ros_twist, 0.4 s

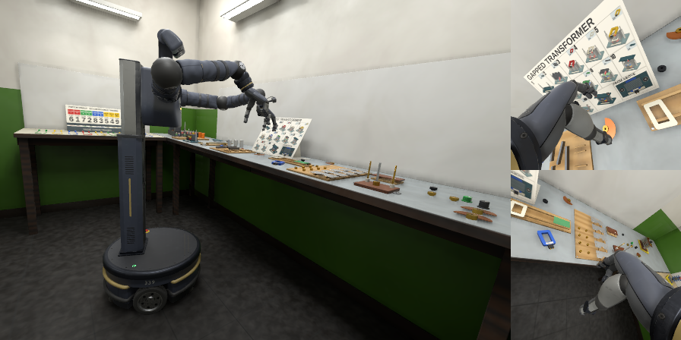R 454 -395 1038, 0 0 -100, 99 -14 0, 61, tips 15 -6 125, 15 97 126, 6 43 74, -10 41 66, -21 39 60. L 668 38 999, -1 0 -100, -86 -51 1, 89, tips 15 6 125, 23 -99 125, 6 -99 125, -10 -40 66, -21 -39 60. Base. Camera 145 -1392 1025, 30 94 -19, 95 -29 8

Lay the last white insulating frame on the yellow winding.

right_twist: {linear: {x: 0.000, y: 0.000, z: 0.000}, angular: {x: 0.00, y: 0.00, z: 0.00}}
right_gripper: {position: 0.061}
right_thumb: {thumb_x: 0.000, thumb_y: 0.000, thumb_z: 0.000}
right_index: {index_x: 0.000, index_y: 0.000, index_z: 0.000}
right_middle: {middle_x: 0.000, middle_y: 0.000, middle_z: 0.000}
right_ring: {ring_x: 0.000, ring_y: 0.000, ring_z: 0.000}
right_little: {little_x: 0.000, little_y: 0.000, little_z: 0.000}
left_twist: {linear: {x: 0.000, y: 0.000, z: 0.000}, angular: {x: 0.00, y: 0.00, z: 0.00}}
left_gripper: {position: 0.090}
left_thumb: {thumb_x: 0.000, thumb_y: 0.000, thumb_z: 0.000}
left_index: {index_x: 0.000, index_y: 0.000, index_z: 0.000}
left_middle: {middle_x: 0.000, middle_y: 0.000, middle_z: 0.000}
left_ring: {ring_x: 0.000, ring_y: 0.000, ring_z: 0.000}
left_little: {little_x: 0.000, little_y: 0.000, little_z: 0.000}
cmd_vel: {linear: {x: 0.014, y: 0.000}, angular: {z: -0.050}}
